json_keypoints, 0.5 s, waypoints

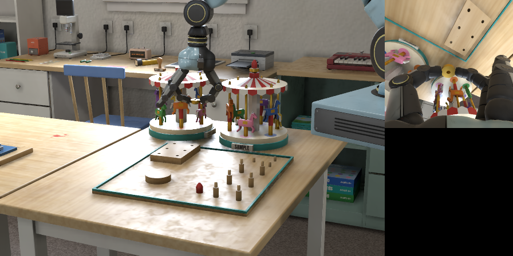R 692 111 156, 3 5 -100, 65 76 6, 26, tips 0 -27 158, 30 109 169, 0 23 160, -30 101 174. Base. Camera -646 1410 575, 70 -67 -26, -70 -72 -1
{"arm": {"points": [688.3, 105.8, 275.6, 677.2, 93.5, 154.5, 707.2, 128.9, 157.1], "thumb": [0.0, -27.0, 158.0], "index": [30.3, 109.4, 169.3], "middle": [0.0, 22.8, 160.1], "ring": [-30.3, 100.6, 173.7]}, "base": [0.0, 0.0, 0.000]}

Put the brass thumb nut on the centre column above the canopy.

{"arm": {"points": [737.6, 89.0, 315.8, 736.4, 81.6, 194.9, 737.5, 113.9, 197.3], "thumb": [0.0, -23.5, 156.8], "index": [30.3, 111.8, 167.6], "middle": [0.0, 18.6, 157.9], "ring": [-30.3, 99.7, 174.3]}, "base": [-0.2, 0.0, 0.000]}
